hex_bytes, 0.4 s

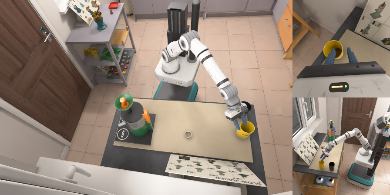R 383 1007 412, 34 77 -54, -88 5 -48, 38. Camera 1153, -13 83 54, 99 16 0

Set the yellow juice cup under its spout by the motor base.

7A480A9E1800800800A81
